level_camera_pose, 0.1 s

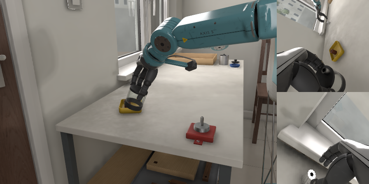R 23 279 1307, -14 98 10, -79 -17 59, 44, tips 15 17 124, 21 76 125, 4 76 125. L -8 208 654, -37 93 9, 18 16 -97, 49, tips 13 -14 124, 21 -79 125, 5 -78 126. Base. Camera 350, -1 30 95, 100 4 0
R506570577486598510421483559044t500500500i500500500m500500500 L498552414463593509518516403049t500500500i500500500m500500500 B500500500

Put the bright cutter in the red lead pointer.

R506570577485598510421482559044t500501500i499499500m500499500 L498552414463593509518516403034t503472494i499520496m501511497
